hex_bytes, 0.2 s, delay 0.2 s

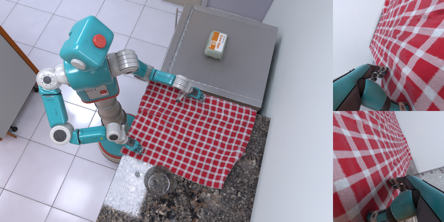R -118 1203 279, -4 99 -13, 96 0 -27, 63, tips 13 -3 81, 14 69 82, 3 70 83, -8 70 80, -18 68 68. L 171 1204 529, 6 98 17, -95 0 32, 63, tips 10 4 81, 14 -72 81, 3 -70 83, -9 -70 80, -18 -68 68. Camera 2122, 2 93 36, 100 -3 0

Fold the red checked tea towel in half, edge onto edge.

80179B7FA8007FF8170007EA7DE8018008008008008008008008008008008008008178467FB80080080003880080080080180C807800800800800800800800800800
